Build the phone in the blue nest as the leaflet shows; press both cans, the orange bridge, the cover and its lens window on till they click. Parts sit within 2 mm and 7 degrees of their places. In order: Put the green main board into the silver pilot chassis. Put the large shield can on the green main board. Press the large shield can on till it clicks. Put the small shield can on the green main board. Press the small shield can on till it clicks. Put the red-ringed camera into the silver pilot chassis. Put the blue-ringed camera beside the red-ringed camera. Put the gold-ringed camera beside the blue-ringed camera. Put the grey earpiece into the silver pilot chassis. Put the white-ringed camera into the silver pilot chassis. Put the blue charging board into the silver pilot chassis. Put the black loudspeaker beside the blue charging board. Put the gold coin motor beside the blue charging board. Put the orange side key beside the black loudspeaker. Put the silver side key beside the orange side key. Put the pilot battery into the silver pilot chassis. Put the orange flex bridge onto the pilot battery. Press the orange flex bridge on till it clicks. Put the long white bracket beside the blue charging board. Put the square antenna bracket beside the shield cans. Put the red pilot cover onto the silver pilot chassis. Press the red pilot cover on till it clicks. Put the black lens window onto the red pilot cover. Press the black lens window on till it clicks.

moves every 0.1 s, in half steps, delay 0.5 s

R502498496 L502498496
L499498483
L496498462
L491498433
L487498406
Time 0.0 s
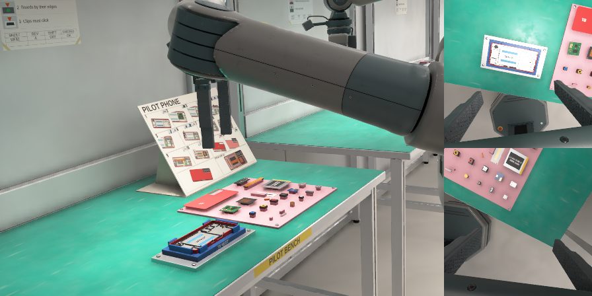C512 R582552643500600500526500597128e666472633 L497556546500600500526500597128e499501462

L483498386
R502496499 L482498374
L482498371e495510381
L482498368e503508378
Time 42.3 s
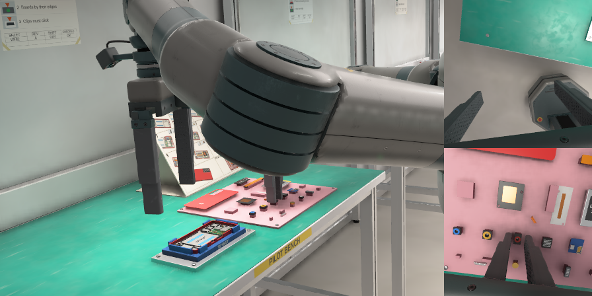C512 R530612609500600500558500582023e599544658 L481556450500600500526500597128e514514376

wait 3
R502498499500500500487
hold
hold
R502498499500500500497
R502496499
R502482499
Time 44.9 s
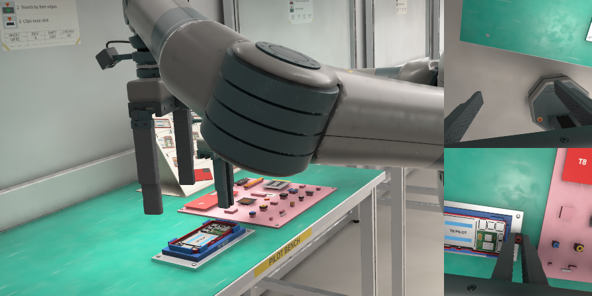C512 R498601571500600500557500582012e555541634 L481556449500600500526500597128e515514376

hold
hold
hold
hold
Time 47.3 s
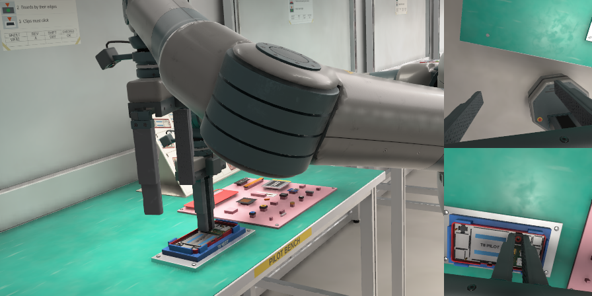C512 R486609557500600499557500582012e543544620 L481556449500600500526500597128e515514376

R510464510
R524454524
R547458547
R569470571
R585484591
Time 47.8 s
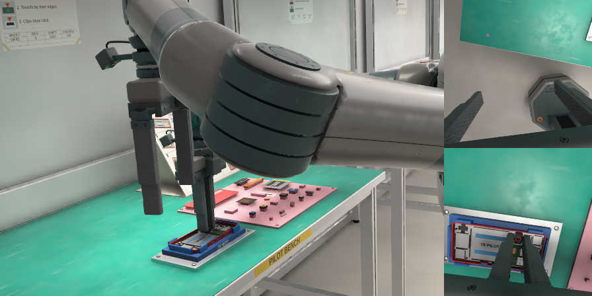C512 R486609557500600500557500582016e543544620 L481556449500600500526500597128e515514376

R595494601
R597502599500500500507
R593512595e599502577
R577524577502500499500
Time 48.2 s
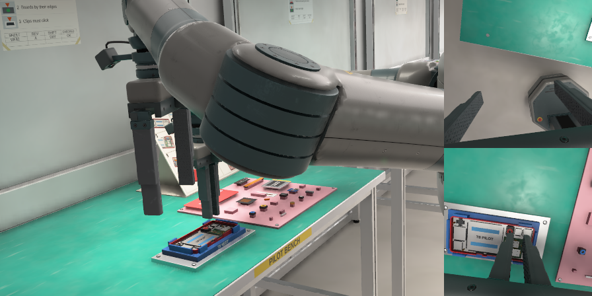C512 R491602561500600500557500582016e546541624 L481556449500600500526500597128e515514376

R552536553
R528534526
hold
R505510503
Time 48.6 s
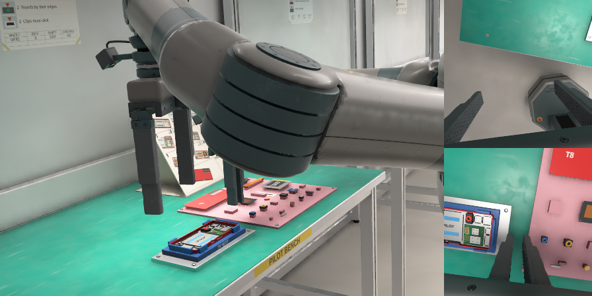C512 R504601576499600499557501582016e561541639 L481556450500600500526500597128e515514376

hold
hold
hold
hold
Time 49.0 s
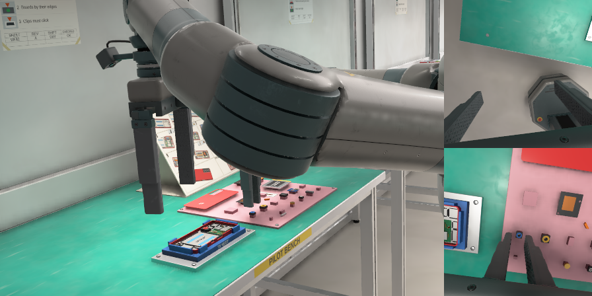C512 R514607586500600500557500582023e573543647 L482556450500600500526500597128e515515376

hold
R502498499
R500498497
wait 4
R503512500500502500500
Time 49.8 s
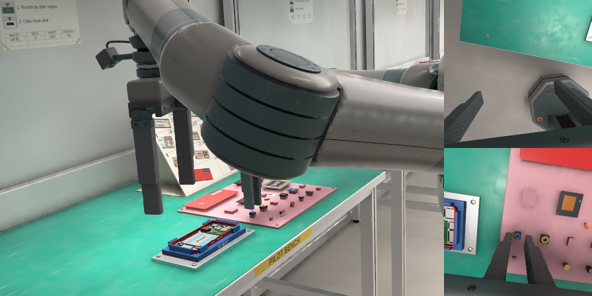C512 R514608586500600500557500582023e574544647 L481556450500600500526500597128e514515376

R501524502500504500500
R503526500
R500518500
hold
hold
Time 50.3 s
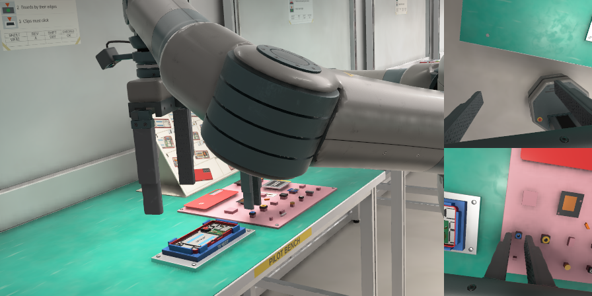C512 R514608586500600500557500582023e573544647 L481556450500600500526500597128e515515376

hold
hold
R503498500500500500487
hold
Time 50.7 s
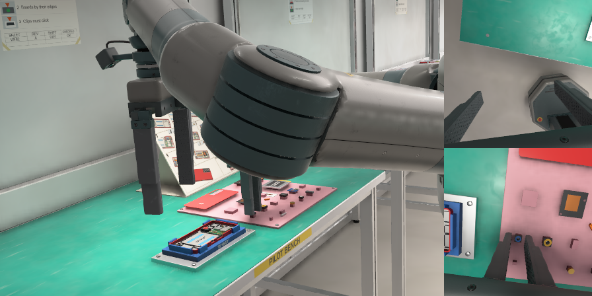C512 R514612586500600500558500581023e573546647 L481556450500600500526500597128e515515376

hold
R503498500500500500497
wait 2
R502490499
R500476497
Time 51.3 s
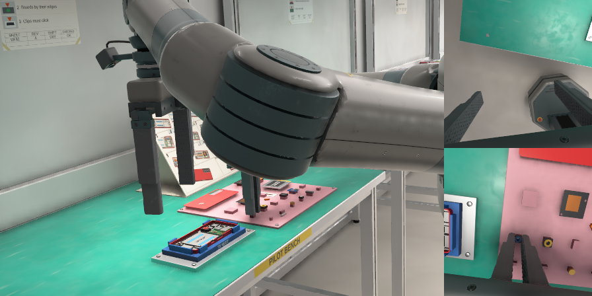C512 R514612586500600500558500581012e573546647 L481556450500600500526500597128e515515376

R491458489
R477444475
R458444457
R437458437500498500500
R425476422
R419488414e406490424
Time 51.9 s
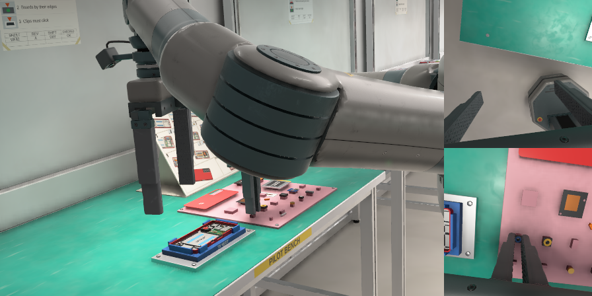C512 R514611586501600500558500581012e573545647 L481556450500600500526500597128e515515376

R420500415
R425508422
R439516436
R458524457
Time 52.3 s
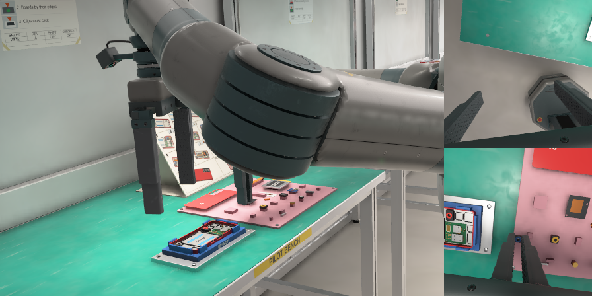C512 R508602580500600500558500581012e566542642 L482556450500600500526500597128e515515376

R477524477
R493516491
hold
hold
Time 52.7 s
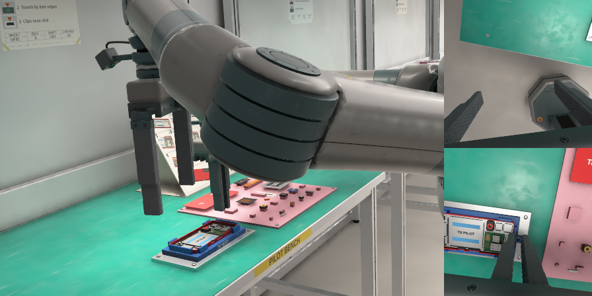C512 R494602566501600500557499582012e551540629 L481556449500600500526500597128e515515376

hold
R501498502
hold
hold
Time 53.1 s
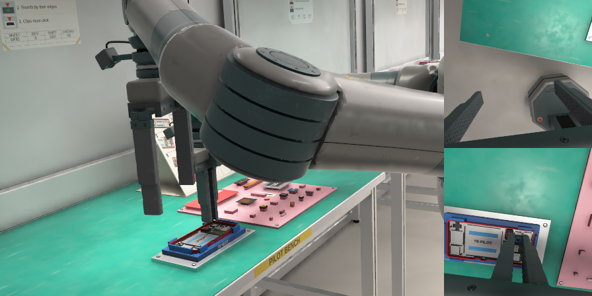C512 R488605560501600500557499582012e545543623 L481556449500600500526500597128e515515376

hold
R502498503
hold
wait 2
R503506500
